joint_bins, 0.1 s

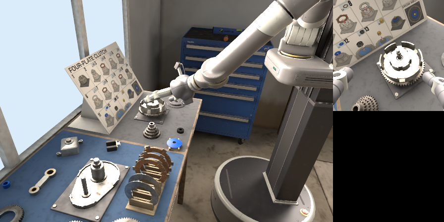R joints -73 55 -41 111 -69 23 -116, 637 214 116, 70 -37 -61, -63 -72 -28, 125, tips 0 -75 176, 30 123 158, 0 73 178, -30 124 158. Torso joints 819. Camera 548 1079 570, 6 -86 -51, -99 -10 4

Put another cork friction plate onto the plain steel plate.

135 120 135 127 134 125 126 210 128 128 128 128 128 128 128 128 128 128 128 128 128
